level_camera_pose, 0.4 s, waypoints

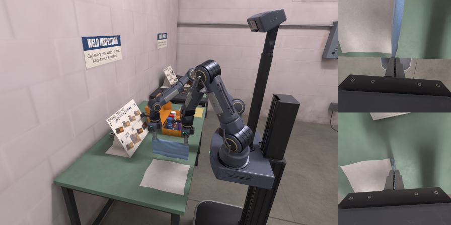R -79 647 1067, 0 100 0, 31 0 95, 2. L 118 647 1002, 0 100 -1, 31 0 95, 2. Base. Camera 804, 1 40 92, 100 -2 0
R480662517500600500531500595002 L529662500500600499531500595002 B500500500

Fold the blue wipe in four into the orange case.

R480665518499600496531505595003 L530665502499600495531505595003
